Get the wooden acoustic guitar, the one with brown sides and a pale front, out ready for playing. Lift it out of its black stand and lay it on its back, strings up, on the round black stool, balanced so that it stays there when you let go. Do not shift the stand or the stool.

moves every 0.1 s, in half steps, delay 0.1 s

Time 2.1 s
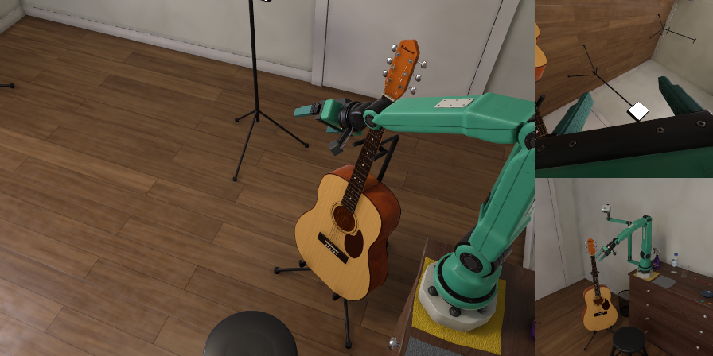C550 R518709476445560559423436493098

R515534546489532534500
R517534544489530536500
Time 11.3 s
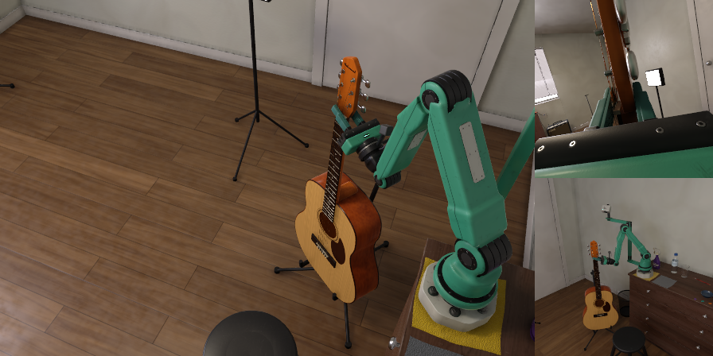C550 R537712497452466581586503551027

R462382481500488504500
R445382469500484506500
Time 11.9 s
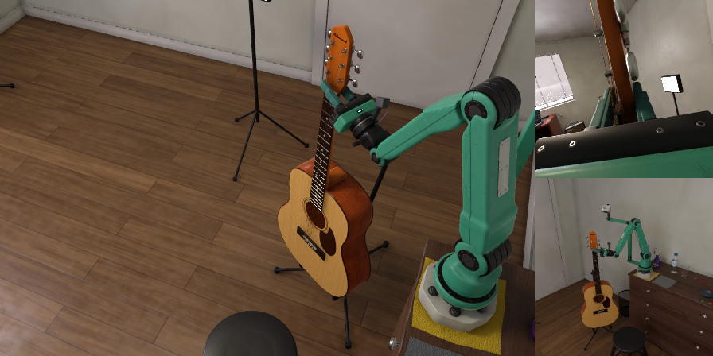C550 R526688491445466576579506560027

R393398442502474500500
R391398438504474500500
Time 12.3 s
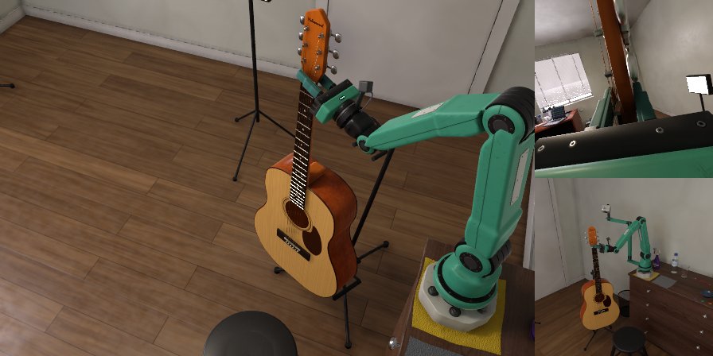C550 R510673482434467568570507571027

R396400426502474500500
R398400422502474502500
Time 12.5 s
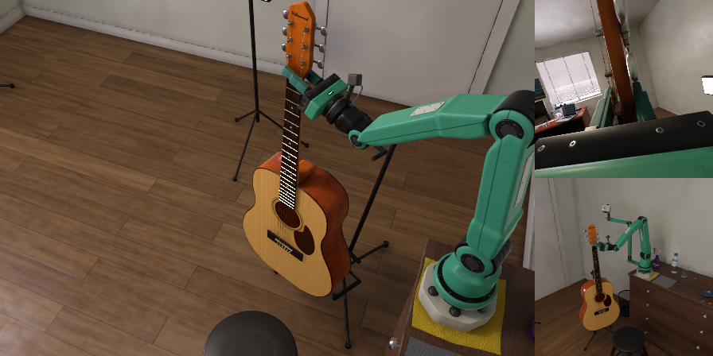C550 R501666476430467563565507576027

R402402418502474502500
R406402416502474502500
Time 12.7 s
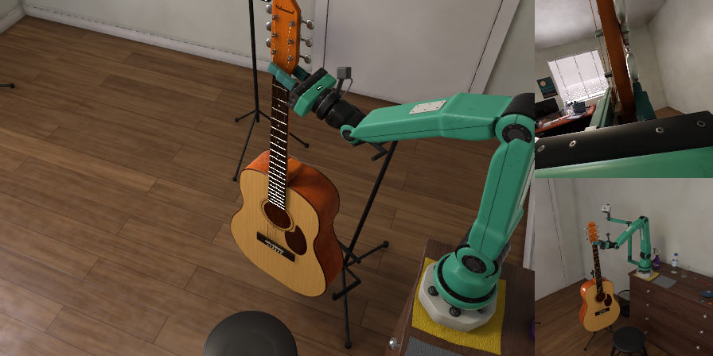C550 R493659470425467558559507580027

R408402412502474502500
R410404406504476502500
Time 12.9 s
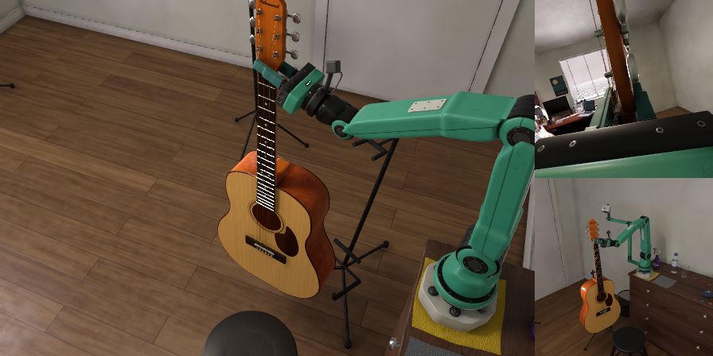C550 R486652464421467552553507584027

R414412400504474502500
R418422394504474502500
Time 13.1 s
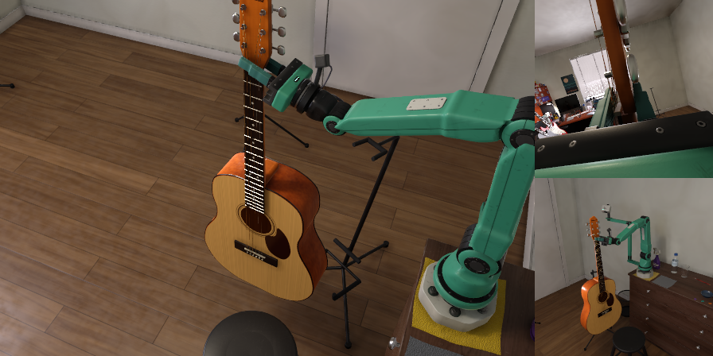C550 R478645456418468547547507588027

R422436384502474502500
R425448377502472502500
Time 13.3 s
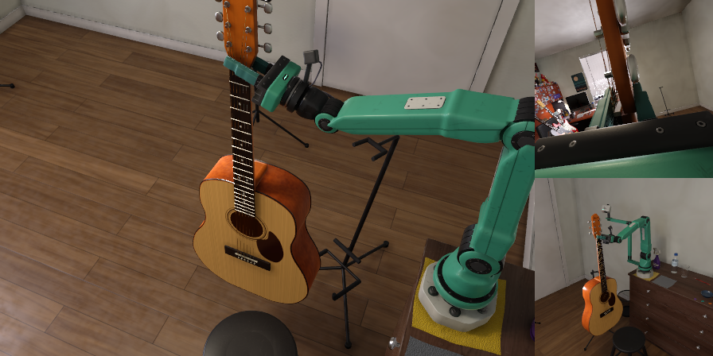C550 R472639448415467540541507591027

R431462371500472502500
R435474365500470502500
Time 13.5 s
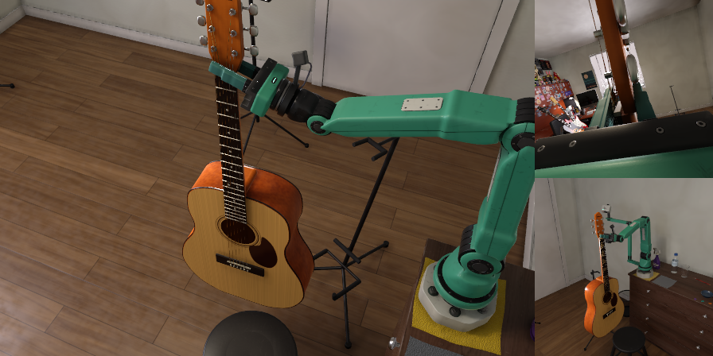C550 R466636438412467534533507594027

R443482359500470502500
R449484355500470502500
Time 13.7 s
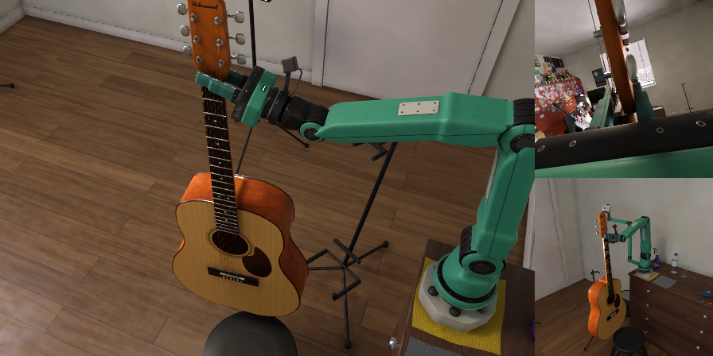C550 R460634427409467526525507596027

R455486353500470502500
R461486351500470502500
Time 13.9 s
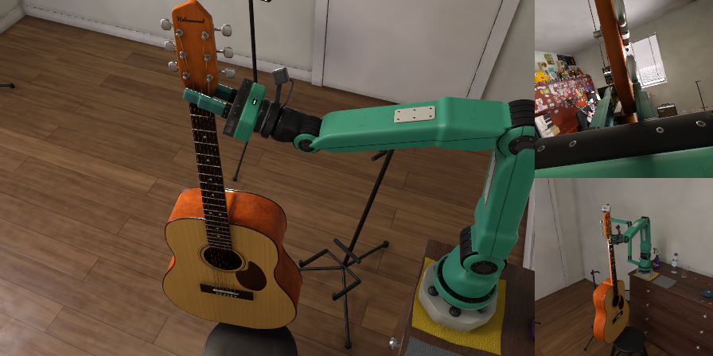C550 R456634416407467519517507598027

R467488351498470502500
R473486349498470502500
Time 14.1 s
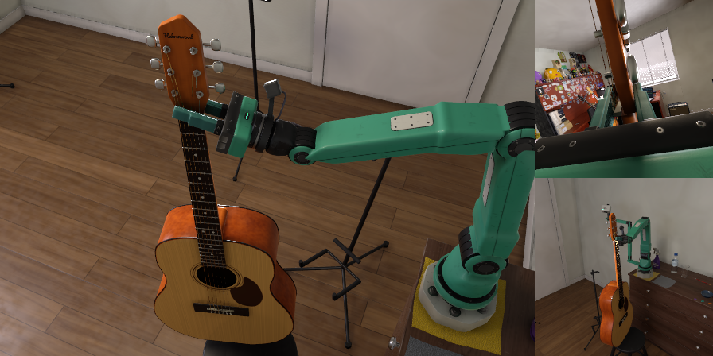C550 R453634404406467511509508599027

R481486346500470502500
R485488346500472502500
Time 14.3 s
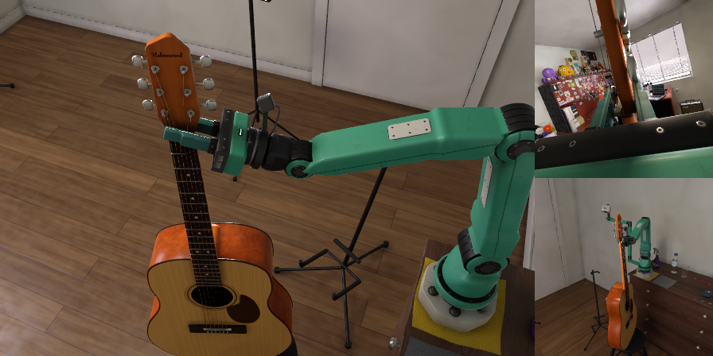C550 R451634391406467503500509600027

R493488346500472502500
R499486346500472502500
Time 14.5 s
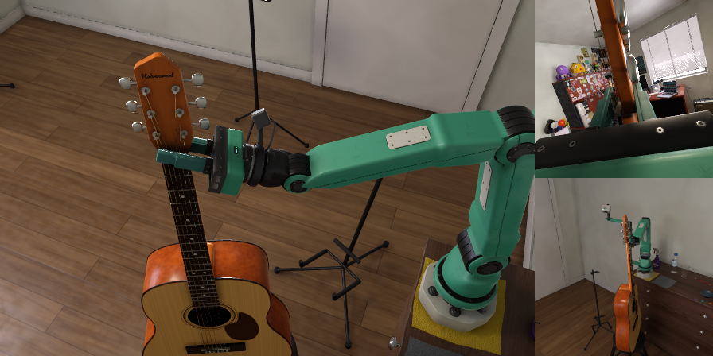C550 R449634379406467495492509599027

R505486348498472502500
R509486352498472502500
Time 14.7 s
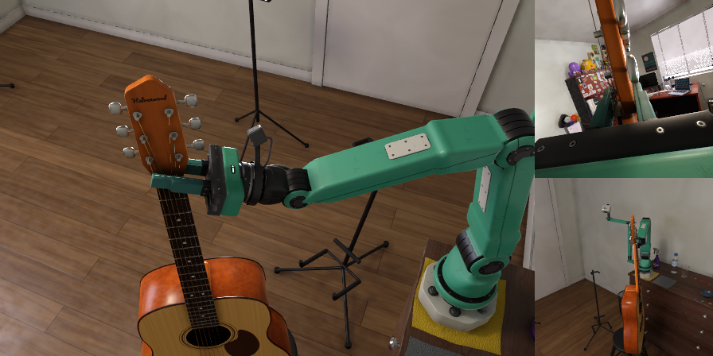C550 R449634366406467488484509598027

R515488362498474502500
R517486374498476502500
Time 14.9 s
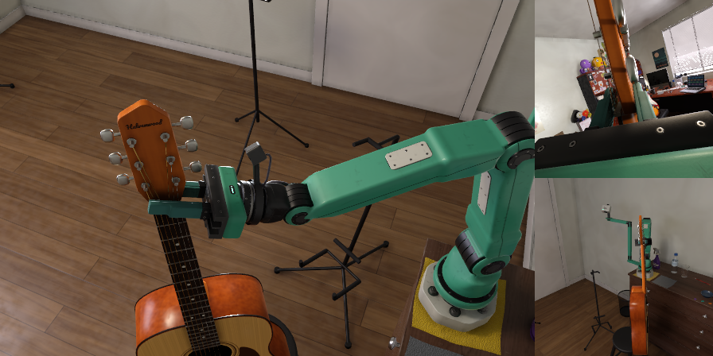C550 R450634354408467481476510597027

R518486396498480502500
R516486420500484502500
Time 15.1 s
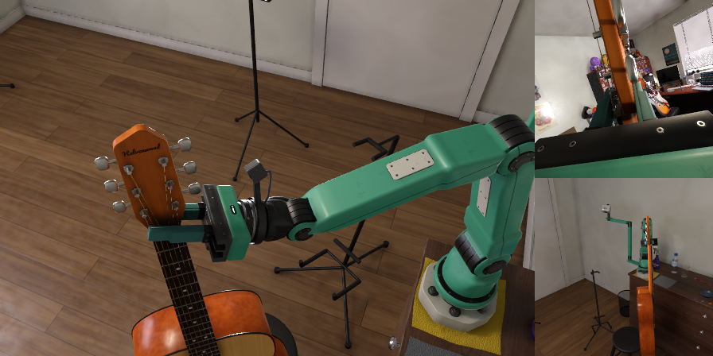C550 R452634343409467474469510595027

R511486446500490502500
R507488466
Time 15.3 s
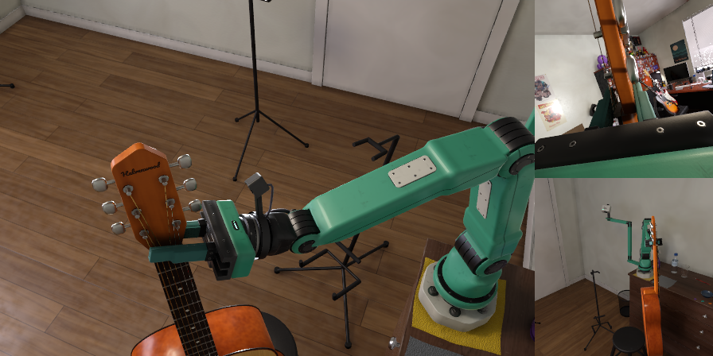C550 R453634336411467470465511593027

R504488480502498502500
hold
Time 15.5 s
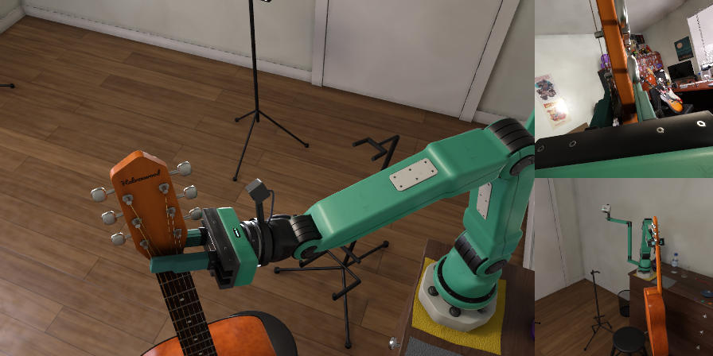C550 R454634333411467468463512592027

hold
hold
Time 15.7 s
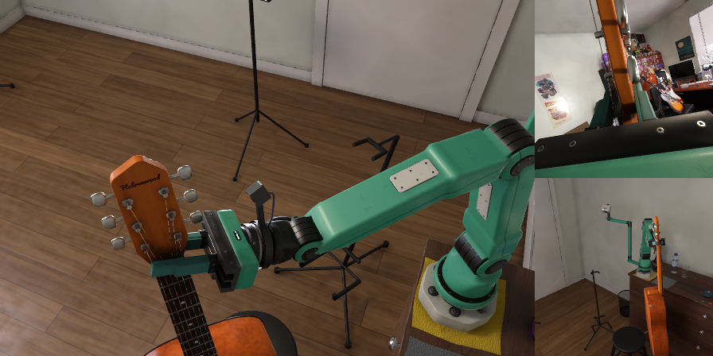C550 R454634332411468467462511592027

hold
R500486500498500502500
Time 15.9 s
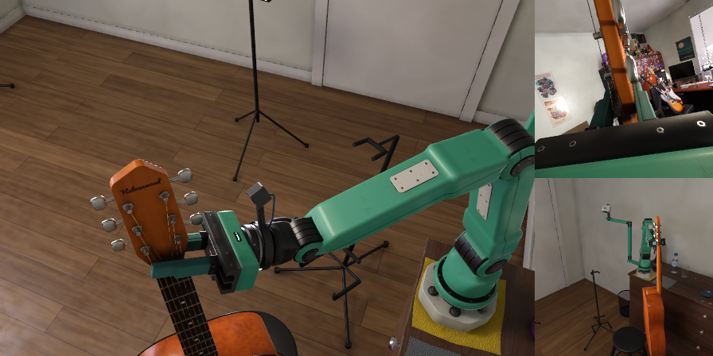C550 R454634332411467467462510592027

hold
R498488502
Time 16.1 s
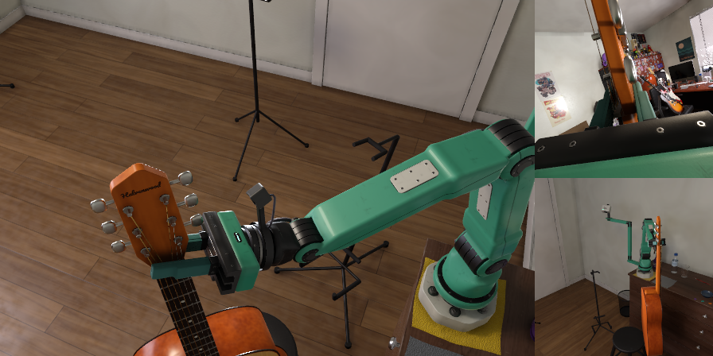C550 R454634331411467467462509592027

R498492504
R498504506496500502500
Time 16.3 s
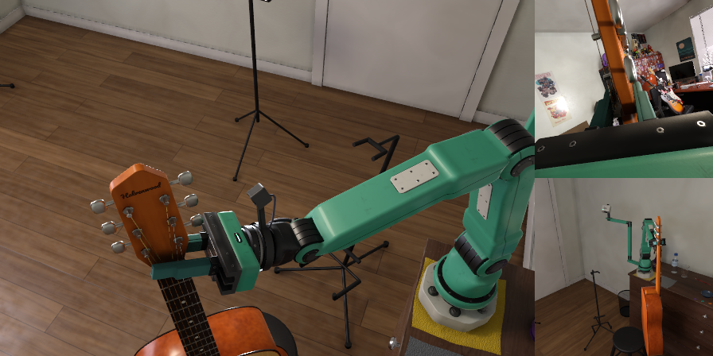C550 R454634331411467467462510592027

R498518506
R496538506
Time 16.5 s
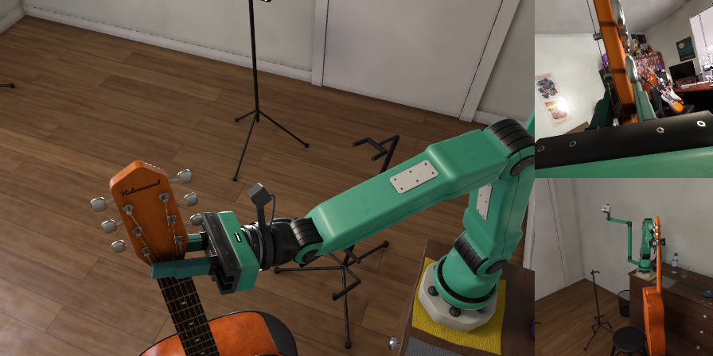C550 R454634332411467467462511592027

R496556508500502502500
R494578510500502502500
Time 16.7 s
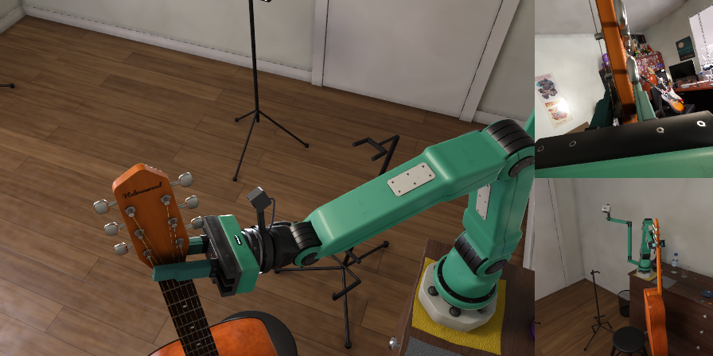C550 R454638332411467468462512592027

R494596514498502500500
R492612516498502500500
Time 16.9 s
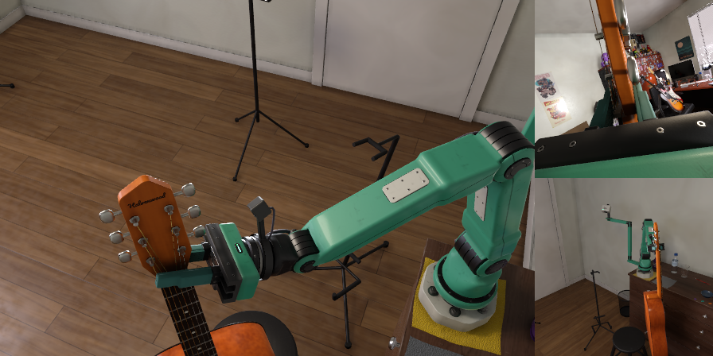C550 R454644333411466468463512592027

R492620520498502500500
R490628520498504500500
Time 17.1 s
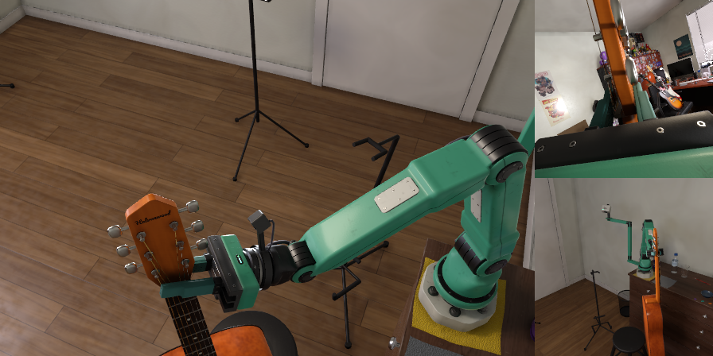C550 R453654334411466469463512592027

R494628514496502500500
R492622520496502500500
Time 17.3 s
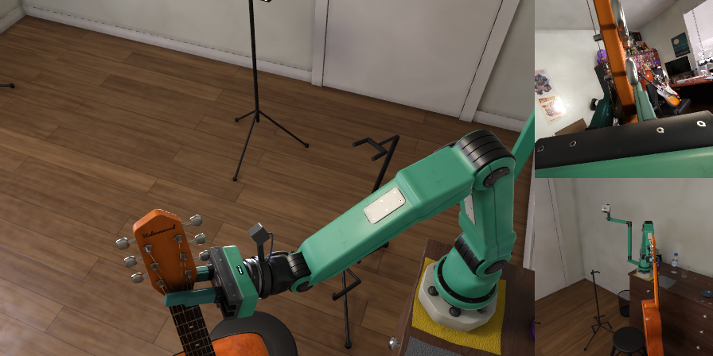C550 R452665336411467470464513592027

R491614526496504500500
R487604536494506500500
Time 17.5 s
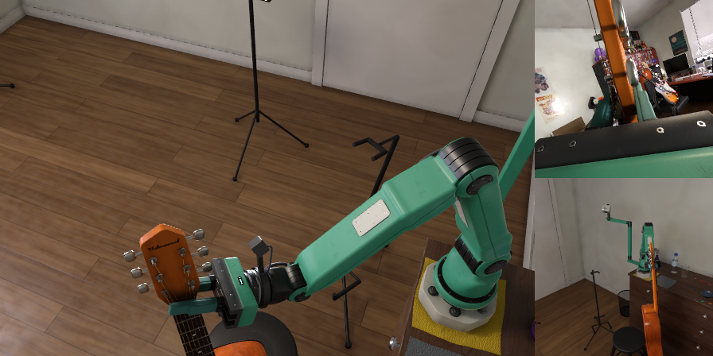C550 R452676338410467471465514592027

R483590548494506500500
R481572562492508498500
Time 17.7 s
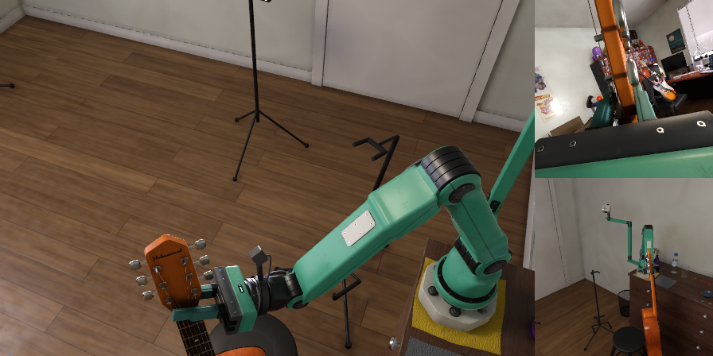C550 R451686341410467473466516593027

R478554576490510498500
R476538595486512498500
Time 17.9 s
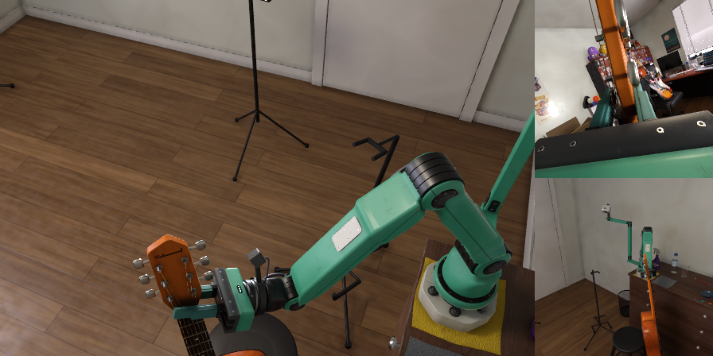C550 R449694345409467476469518593027

R476526611484514498500
R479518622482516500500
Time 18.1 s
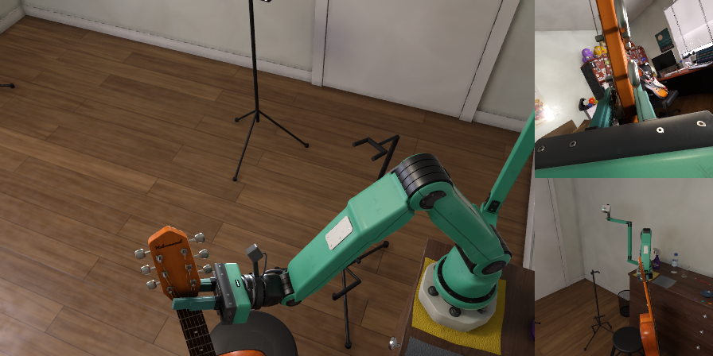C550 R447698353407468480472522594027

R483514628482518500500
R489514630482518500500
